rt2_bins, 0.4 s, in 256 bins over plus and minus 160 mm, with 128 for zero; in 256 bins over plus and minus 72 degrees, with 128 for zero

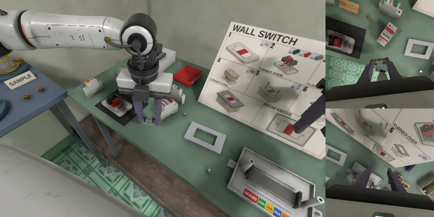R 513 -222 122, 0 0 -100, 27 -96 0, 58. L 395 199 73, 1 -1 -100, 25 -97 1, 43. Base. Head 25 48. Camera 141 33 455, 60 29 -74, 43 -90 0

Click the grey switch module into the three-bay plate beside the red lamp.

0 128 128 128 128 128 128 139 142 178 157 128 128 172 189 128 128 128 128 128
